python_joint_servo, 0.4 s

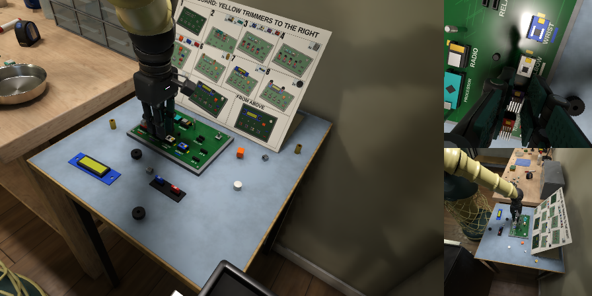R joints 130 20 32 107 -55 -47 -55, 717 -113 51, 0 0 -100, -95 -30 0, 18. Torso joints 555. Base. Camera 474 -584 494, 50 52 -70, 77 -63 9
arm.servo_j([2.265, 0.353, 0.560, 1.864, -0.957, -0.814, -0.964])
arm.gripper.move(0.018)
torso.move(0.555)
base.move(0.000, 0.000, 0.000)

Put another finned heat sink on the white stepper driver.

arm.servo_j([2.329, 0.392, 0.537, 1.938, -0.962, -0.812, -0.935])
torso.move(0.554)
